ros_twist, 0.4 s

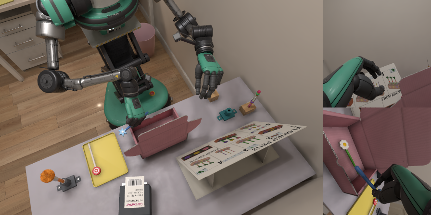R 536 -161 133, 5 -53 -85, 99 13 -3, 0, tips 14 38 124, 16 55 126, 7 45 63, -10 43 56, -22 42 51. L 650 86 327, 48 -48 -73, -81 9 -58, 26, tips 15 -26 125, 24 -68 125, 6 -67 125, -10 -40 66, -21 -39 60. Camera 924 -205 950, -42 21 -88, 51 86 -4

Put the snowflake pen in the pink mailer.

right_twist: {linear: {x: 0.067, y: 0.123, z: -0.102}, angular: {x: -0.03, y: 0.02, z: -0.46}}
right_gripper: {position: 0.000}
right_thumb: {thumb_x: 0.000, thumb_y: 0.000, thumb_z: 0.000}
right_index: {index_x: 0.000, index_y: 0.000, index_z: 0.000}
right_middle: {middle_x: 0.000, middle_y: 0.000, middle_z: 0.000}
right_ring: {ring_x: 0.000, ring_y: 0.000, ring_z: 0.000}
right_little: {little_x: 0.000, little_y: 0.000, little_z: 0.000}
left_twist: {linear: {x: 0.000, y: 0.000, z: 0.000}, angular: {x: 0.00, y: 0.00, z: 0.00}}
left_gripper: {position: 0.026}
left_thumb: {thumb_x: 0.000, thumb_y: 0.000, thumb_z: 0.000}
left_index: {index_x: 0.000, index_y: 0.000, index_z: 0.000}
left_middle: {middle_x: 0.000, middle_y: 0.000, middle_z: 0.000}
left_ring: {ring_x: 0.000, ring_y: 0.000, ring_z: 0.000}
left_little: {little_x: 0.000, little_y: 0.000, little_z: 0.000}
